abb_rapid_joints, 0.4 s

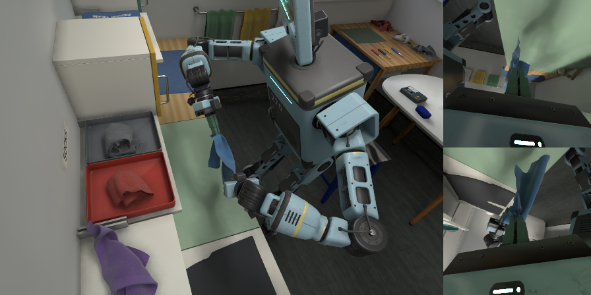R joints 104 32 -75 111 105 -62 -56, 410 28 306, -14 68 -72, -78 -53 -34, 3. L joints 77 68 -61 117 116 -64 -60, 396 202 216, -9 -72 -69, 99 -12 -1, 2. Torso joints 444. Base. Camera 697 667 1012, -30 -59 -75, -93 35 10
T_ROB_R: MoveAbsJ [103.5,31.7,-75.3,111.0,105.2,-61.7,-56.2], vmax, fine, tool0;
T_ROB_R: g_MoveTo 3.0;
T_ROB_L: MoveAbsJ [77.0,68.3,-61.3,117.4,116.1,-64.5,-59.6], vmax, fine, tool0;
T_ROB_L: g_MoveTo 1.9;
Set_torso [444.3];
Set_base [0.0,0.0,0.0];

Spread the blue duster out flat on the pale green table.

T_ROB_R: MoveAbsJ [105.3,30.4,-78.7,111.0,100.9,-57.8,-37.1], vmax, fine, tool0;
T_ROB_R: g_MoveTo 0.0;
T_ROB_L: MoveAbsJ [84.2,68.3,-60.9,117.5,109.8,-73.1,-50.2], vmax, fine, tool0;
T_ROB_L: g_MoveTo 0.0;
Set_torso [443.2];
